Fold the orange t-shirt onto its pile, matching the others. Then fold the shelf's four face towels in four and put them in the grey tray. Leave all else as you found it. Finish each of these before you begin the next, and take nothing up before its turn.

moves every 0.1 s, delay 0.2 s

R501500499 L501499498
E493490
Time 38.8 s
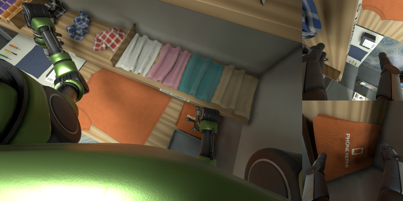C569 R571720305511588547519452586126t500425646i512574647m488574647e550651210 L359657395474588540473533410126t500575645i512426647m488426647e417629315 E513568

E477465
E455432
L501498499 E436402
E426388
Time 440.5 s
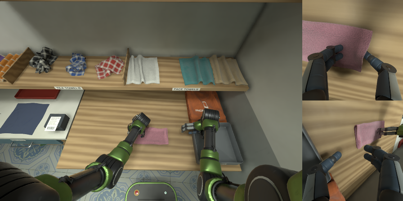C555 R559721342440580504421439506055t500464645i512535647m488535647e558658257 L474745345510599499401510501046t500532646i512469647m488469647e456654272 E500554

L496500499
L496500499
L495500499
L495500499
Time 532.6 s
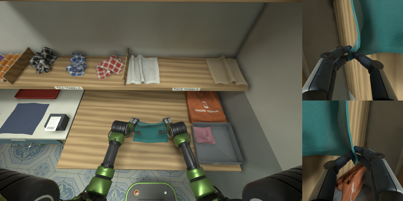C555 R524717359478558579485418556000t500498645i512510647m488509647e555659242 L473718359532558575477581447000t500505645i512491646m488495647e444659243 E500554

R500512518 L500513518
R500509515 L500509514
R500507510 L500507510
R500503506 L500503506
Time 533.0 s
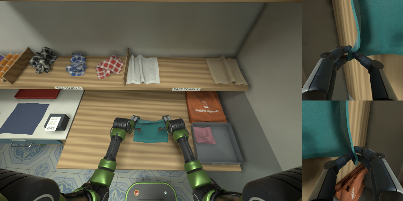C555 R524722366478558579485418556000t500498645i512510647m488509647e553659249 L473722366532558575477581447000t500505645i512491646m488495647e445659249 E500554

hold
hold
hold
R500500497 L500500497
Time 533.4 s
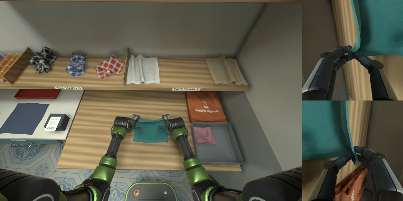C555 R524723367478558579485418556000t500498645i512510647m488509647e553659250 L473723367532558575477581447000t500505645i512491646m488495647e445659251 E500554

R500502494 L500502494
R500503490 L500503490
R500505486 L499504486
R500507482 L499506482
R500508479 L499508479500499500500
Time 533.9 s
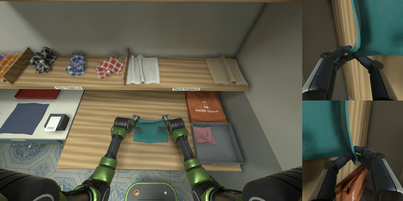C555 R524724366478558579485418556000t500498645i512510647m488509647e553659249 L473724366532558575477581446000t500505645i512491646m488495647e445659249 E500554

R500510478 L499509479
R500511477 L499511478
R500512478499500500500 L499512479
R500513478 L500513479
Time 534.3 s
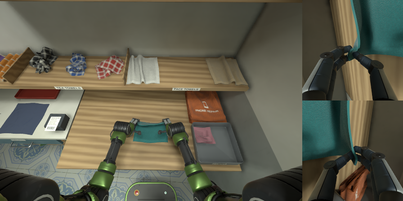C555 R524726360479558579485418556000t500498645i512510647m488509647e554659245 L473726360532558575477581446000t500505645i512491646m488495647e444659245 E500554

R500514480 L500514479
R500515480 L499515479499500500500
R499516480499500499500 L499516480
R499516480 L499516481499500501500
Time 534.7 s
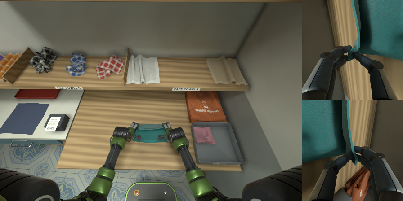C555 R524731353479559578485419557000t500498645i512510647m488509647e556659239 L473731353532558575477581446000t500505645i512491646m488495647e443659239 E500554

R499517480 L500517481499500501500
R500517481499500500500 L500517481
R500516482498500500500 L500516481499500501500
R500516482 L500516481498500501500
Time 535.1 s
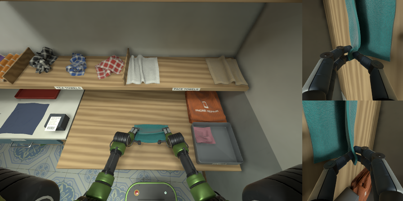C555 R524736347479559578484420557000t500498645i512510647m488509647e557659236 L473736347531560574477580445000t500505645i512491646m488495647e442659236 E500554

R500515483498500499500 L500515483
R500513485498500499500 L500513485498500500500
R500510488 L500510488498500500500
R500508491 L500508491
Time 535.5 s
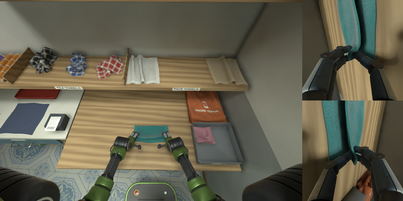C555 R524742342479561576484421559000t500498645i512510647m488509647e558659234 L473742342531561573476579444000t500505645i512491646m488495647e442659234 E500554

hold
R500502497 L500502497
L500500498
hold
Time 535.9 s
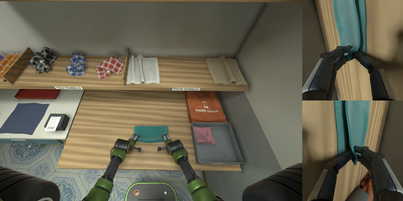C555 R524744339480562576483422560000t500498645i512510647m488509647e558659234 L473744340531562572476578443000t500505645i512491646m488495647e442659234 E500554

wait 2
R500498498t500528480i500475487m500475487 L500498498t500472481i500525487m500523486
R500497497t500511492i500489494m500489494 L500497497t500488492i500512494m500509494
R500497497t500489499i500504499m500505499 L500497497t500508499i500496499m500491499
R500497497t500481501i500510500m500511500 L500497497t500516501i500490500m500485500
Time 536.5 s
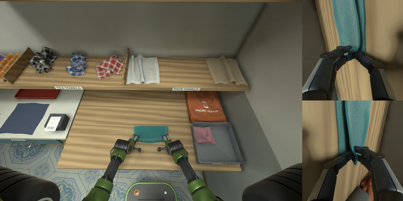C555 R524744339480562576483422560000t500498645i512510647m488509647e558659234 L473744339531562572476578443000t500505645i512490646m488495646e441659233 E500554

R500497497t500480501i500511500m500513500 L500497497t500517502i500489501m500483501
R500497497t500487502i500509501m500509501 L500497497i500491501m500489501
R500498496t500496500i500504500m500503500 L500498496t500504500i500496500m500496500
R500499494i500501500 L500499495i500499500
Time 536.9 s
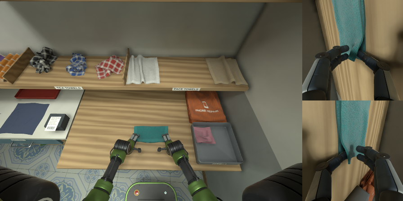C555 R524743338480562576483422560024t500478645i512519646m488520646e558659233 L472743338531562572476578443024t500521645i512480647m488480646e441659232 E500554

R500499492t500501500 L500499492t500499500i500501500m500501500
R500499489 L500499489
R500499487 L500499486
R500499485 L500499485
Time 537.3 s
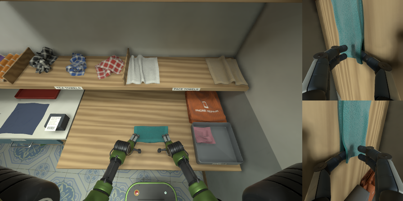C555 R524743336480562576484422560025t500478645i512520646m488520646e559658231 L473743336531562572476578443025t500522645i512480647m488480646e441658230 E500554

R500499484 L500499484
R500498484 L500498484
R500498484 L500498484
R500497483 L500497484
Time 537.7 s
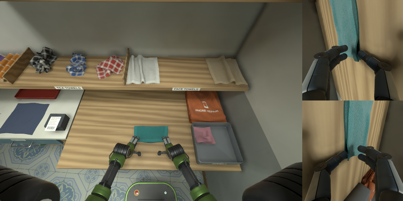C554 R524743332480562576484422560025t500479645i512520646m488520646e561658227 L473743332531562572476578443024t500521645i512480647m488480646e439658226 E500554

R499495485 L500495485
R500493486 L500493486
R500494490 L500494490
hold
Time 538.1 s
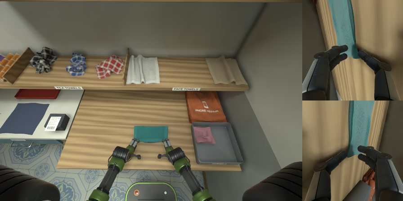C554 R524742327480562576484422560025t500479645i512520646m488520646e563657224 L473742327531562572476578443024t500521645i512480647m488480646e438657222 E500554

hold
hold
hold
R502498500499498500500t500491500i500509500m500509500 L499498500499502501500t500508500i500491500m500491500
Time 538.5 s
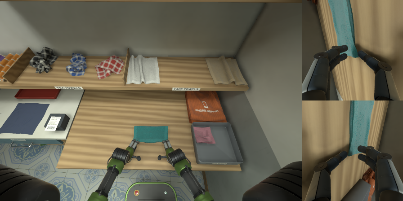C554 R524741326480562576484422560025t500479645i512520646m488520646e564656223 L472741326531562572476578443024t500521645i512480647m488480646e437656221 E500554

R505497500499496500500t500483500i500517500m500517500 L499496501497504502500t500510500i500489500m500490500
R508495500498492499500t500484500m500516500 L498494502496507503500m500491500
R512494500498490499500 L498492504494510504500i500495500
R516491501497486499500 L498490505492513506500
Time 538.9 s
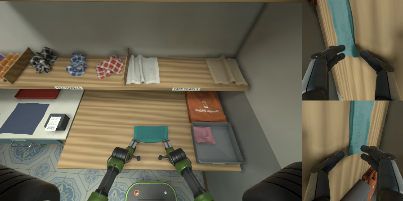C554 R525740326478563575482422560046t500468646i512531647m488530647e564656222 L472740326532564570474577442039t500529646i512473647m488473646e437656221 E500554

R519489502497484498500m500502500 L497488507490515507500
R520487503496482498500 L497487508489517508500
R521487503496481498500 L497488509489518508500
R522486504496481498500 L498489510489518508500
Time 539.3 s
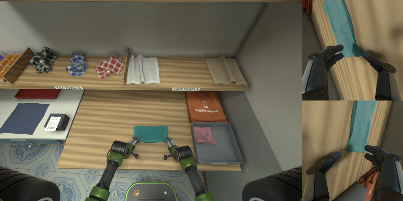C554 R530737326466566567470425559059t500461646i512537646m488537646e559656220 L472737328537573557458569440045t500531645i512470647m488470646e440658226 E500554

R523486504496481498500 L498490510489518508500
R523485504497481498500 L498492511490518509500
R523485505497481497500 L499493512492518510500
R523485506498481497500 L499493514493519511500
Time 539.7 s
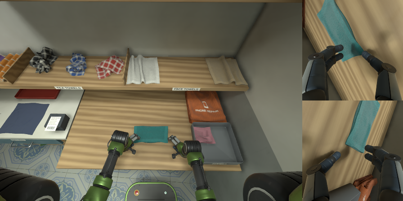C554 R537733327455569556457428554059t500461646i512537646m488537646e554657223 L471734331540582540441557443045t500531645i512470647m488470646e442659236 E500554

R523484508498482497500 L500494516494519511500
R523483510498482497500 L500494517494519512500
R523483512498482497500 L500495518494519512500
R523482514498482497500 L500495518494519512500
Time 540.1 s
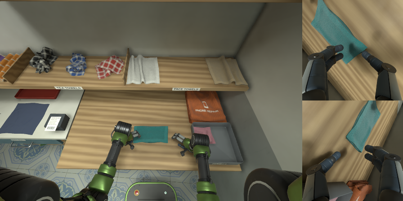C555 R544728330446572544444431545059t500461646i512537646m488537646e552658229 L471733335537589526424545453045t500531645i512470647m488470646e445659246 E500554

R523482514498482497500 L500496518494519511500
R524482515498482497500 L501496517494518511500
R525482515498482497500 L501497516495518511500
R526482516499481498500 L501498514495518511500
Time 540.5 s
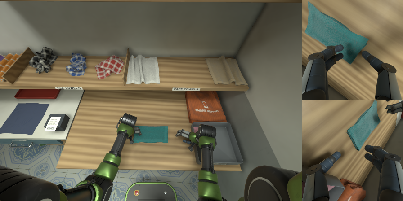C555 R551723334441575531434434535059t500461646i512537646m488537646e553659239 L470731341529595513411532468045t500531645i512470647m488470646e448658257 E500554

R527481516499480498500 L501499512496517511500
R529481517499479498500 L501501511497516510500
R530481517499479498500 L501503510499514509500
R528482516500480498500 L501504508499512508500
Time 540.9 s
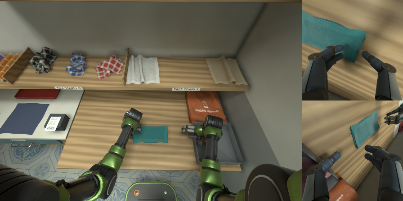C555 R560717339438576517426435520059t500461646i512537646m488537646e556659250 L470731345519598503403519485045t500531645i512470647m488470646e451656265 E500554

R525484514500483499500 L501505506500510507500
R520487511500486499500 L501504504500508505500
R516490509500490499500 L501503502500506504500
R509494505500493499500 L500502501500504502500
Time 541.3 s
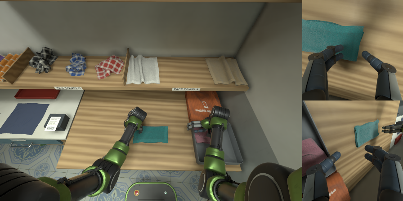C554 R569710343437577504423436505059t500461646i512537646m488537646e561655261 L471730347511599500401511497045t500531645i512470647m488470646e453653269 E500554

hold
hold
hold
hold
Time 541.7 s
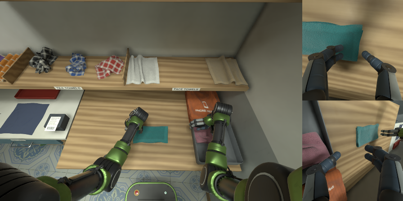C554 R571708345437578500422437501059t500461646i512537646m488537646e562654264 L471731348509600500400509501045t500531645i512470647m488470646e454652269 E500554

hold
hold
R499499499
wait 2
R499501499 L499501499
R499508499e500509501 L499508499e501509501
R499516499e500518501 L499516499e500518501
R499522499e500525501 L500522499e500525501
R499521499e500524501 L500521499e500524501
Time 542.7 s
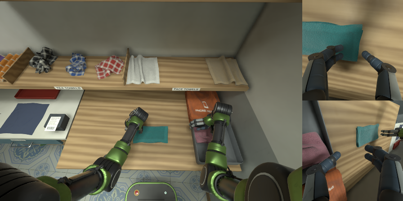C555 R571711345437578500422437501059t500461646i512537646m488537646e562657264 L471734348510600500400510500045t500531645i512470647m488470646e454655269 E500554

R499515499e500517501 L500515499e501516501
hold
hold
hold
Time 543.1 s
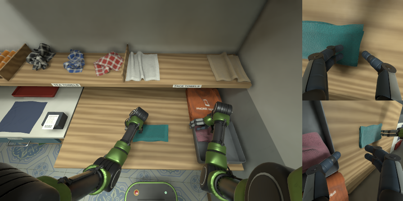C555 R571710345437578500422437500059t500461646i512537646m488537646e562656264 L471733348509600500400509500045t500531645i512470647m488470646e454655269 E500554

L499504499
L498507499
L498509500
L498510499
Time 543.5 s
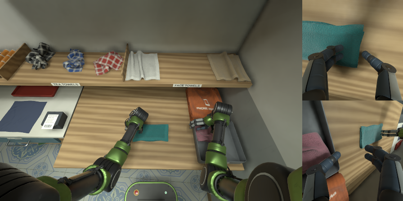C555 R571707344437578500422437501059t500461646i512537646m488537646e562653263 L472730347509600500400509501045t500531645i512470647m488470646e454652268 E500554

R500499499 L499509499
L499507499
L500505499
L500504500
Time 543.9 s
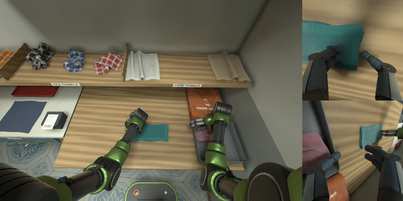C555 R571709345437578500422437500059t500461646i512537646m488537646e562655264 L471736348510600500400510500045t500531645i512470647m488470646e454653270 E500554

hold
hold
L499500499
hold
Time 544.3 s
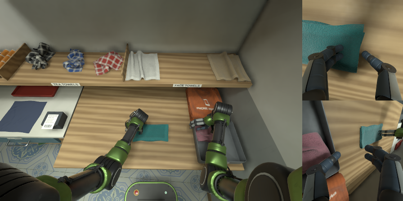C555 R571707344437578500422437501059t500461646i512537646m488537646e563653263 L471735347510600500400510501045t500531645i512470647m488470646e455651270 E500554

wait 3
L499500498
hold
hold
Lm500499501
hold
hold
L499500499
L499501499
hold
L499502499
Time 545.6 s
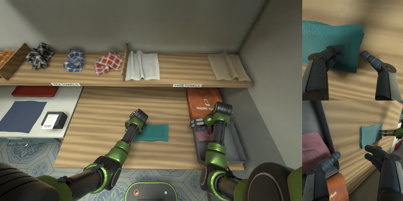C555 R571707344437578500422437501059t500461646i512537646m488537646e563653263 L471735347510600500400510500045t500531645i512469647m488469647e455651269 E500554

Lm500500499
hold
hold
hold
L500502499i500501500
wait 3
L501502499500500499500t500495500i500505500m500504500
L503502499500500498500
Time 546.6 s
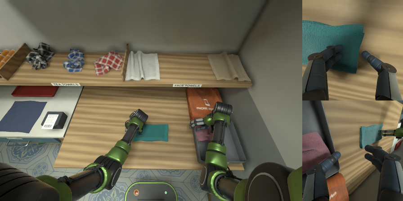C555 R571707344437578500422437501059t500461646i512537646m488537646e562653263 L471735347509600500400509500045t500532645i512469647m488469646e455651270 E500554

L504502499500500497500i500505500
L505502499500500496500t500495500i500505500m500504500
L504501499500500496500i500505500m500504500
L504502499500500496500t500496500i500505500
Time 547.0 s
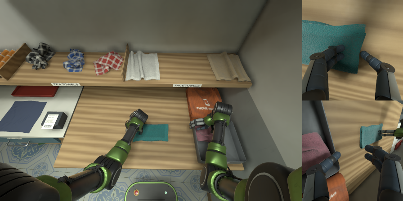C555 R571707344437578500422437501059t500461646i512537646m488537646e563653263 L472735347511599500401511500038t500528645i512473647m488473646e455651270 E500554

L504502499500500495500t500496500i500505500m500504501
L504502499500500495500t500496500i500505500
L504502499500501494500t500496500i500505500m500504500
L504501499500501494500t500496500i500505500m500505500
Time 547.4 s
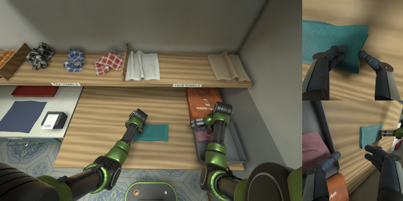C555 R571707344437578500422437501059t500461646i512537646m488537646e563653263 L474735347515599500401515500029t500524645i512479647m488477646e455651270 E500554

L504501499500500492500t500496500i500505500m500505500
L504501499500500491500i500505500m500504500
L504502499500500490500t500497501i500505500m500505500
L503501498500500489500t500497501i500505500m500505500
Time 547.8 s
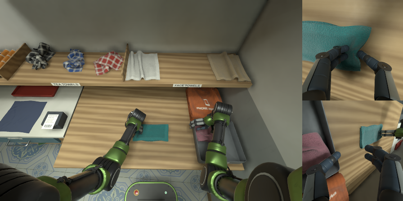C555 R571707344437578500422437501059t500461646i512537646m488537646e563653263 L475735347522598500402522501020t500520645i512484647m488482647e454651269 E500554

L502501498500500490500t500497501i500506500m500505500
L502502498t500496501i500506500m500505500
Lt500496500i500506499m500505500
Lt500495500i500507499m500505500
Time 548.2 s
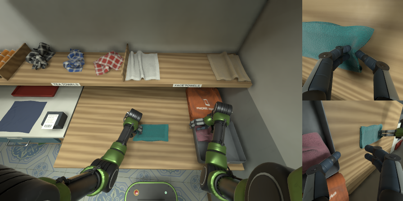C555 R571707344437578500422437501059t500461646i512537646m488537646e563653263 L476735347532595500405532500010t500516645i512489647m488487647e452652267 E500554

Lt500495500i500508499m500506500
Lt500500499m500507499
Lt500500499i500503499m500508499
L500502499i500502498m500509498
Li500505498m500504498
Lt500487495i500515494m500513494
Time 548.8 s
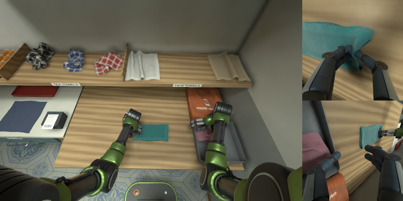C555 R571707344437578500422437501059t500461646i512537646m488537646e563653263 L476735347533594500406533501007t500515645i512491648m488491648e452652267 E500554

Lt500475487i500524488m500522488
Lt500467479i500531482m500529482
Lt500468480i500530482m500528483
hold
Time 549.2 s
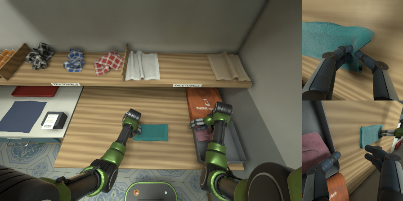C555 R571707344437578500422437501059t500461646i512537646m488537646e562653263 L476735347534594500406534501004t500514645i512493648m488493647e451652267 E500554

hold
L499498499500500502500
L498496498500500503500
L498493498500500506500
L499489499501500507500
L500485499501500509500
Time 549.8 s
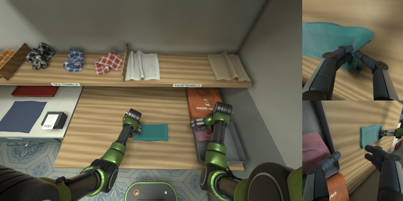C555 R571707344437578500422437501059t500461646i512537646m488537646e562653263 L476735347532595500405532500003t500513644i512493647m488494646e452652267 E500554

L501483499501500510500
L503483499501500510500m500526485
L504485499502500508500
L504488499501500506500
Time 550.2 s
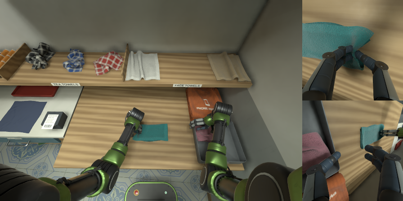C555 R571709345437578500422437500059t500461646i512537646m488537646e562655264 L475732348523597500403523500002t500513644i512493647m488494646e453654267 E500554

L503491499501500505500
L502494499
Li500529483
hold
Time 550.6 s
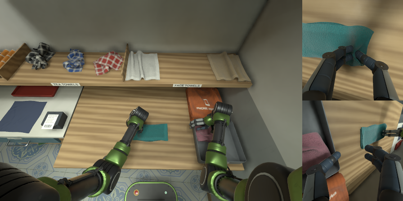C555 R571707344437578500422437501059t500461646i512537646m488537646e562653263 L477727347516599502401516501002t500513644i512494647m488494646e454652267 E500554

hold
L499501500500500499500
L498503500499500498500
L496507500499500497500
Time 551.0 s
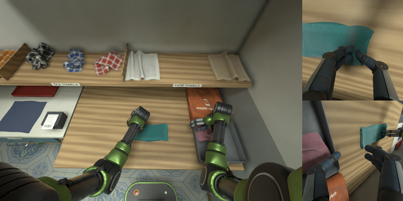C555 R571707344437578500422437501059t500461646i512537646m488537646e563653263 L477726347515599502401515501002t500513644i512493647m488494646e454652267 E500554

L495509500499500496500
L495511499499500495500
L496512499499500494500
L496511499499500494500
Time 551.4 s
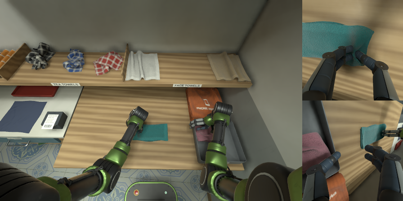C555 R571707344437578500422437501059t500461646i512537646m488537646e562653263 L476729347519598501402519500002t500513644i512493647m488494646e454652267 E500554

L497508499
L498505499500501497500
hold
hold
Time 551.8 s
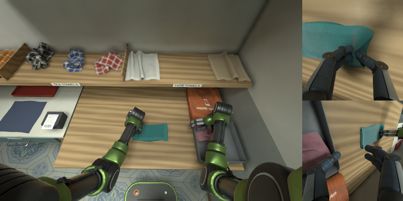C555 R571707344437578500422437501059t500461646i512537646m488537646e563653263 L476732347524597500403524500002t500513644i512493647m488494646e453652267 E500554

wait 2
L498499499501499501500t500473484i500524486m500521488
L497499499501499502500t500492495i500504495m500501497
L496498499501499503500t500516501i500479500m500478501
L497498499500500503500t500525502i500474500m500473501
